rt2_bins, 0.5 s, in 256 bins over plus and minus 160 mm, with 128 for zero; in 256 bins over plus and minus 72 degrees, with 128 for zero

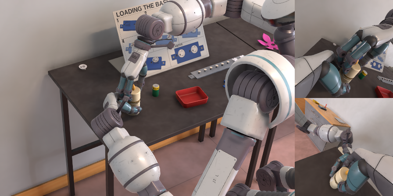R 556 328 96, 0 0 -100, -23 97 0, 47, tips 21 24 153, 29 92 155, 5 90 154. L 557 333 36, 0 -87 -49, -100 0 0, 47, tips 22 -25 153, 30 -91 155, 6 -93 155. Camera -585 1274 1214, 59 -53 -61, -64 -76 4

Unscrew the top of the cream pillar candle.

0 129 127 128 128 128 146 147 127 122 128 128 134 128 128 132 129 128 128 128 128 128 128 187 128 128 128 128 128 128 128 128 128
